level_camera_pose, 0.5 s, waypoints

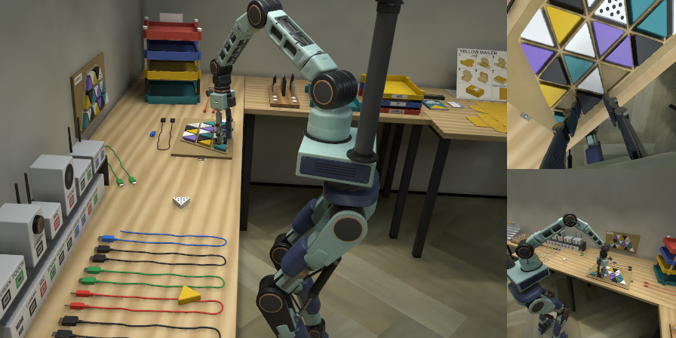R -67 744 1867, 9 99 -6, 50 0 87, 52. Base. Camera 788, 3 43 90, 100 -7 0
R483686717509599494550500587052 B500500500

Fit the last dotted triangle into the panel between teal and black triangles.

R482679711509600495547500588064
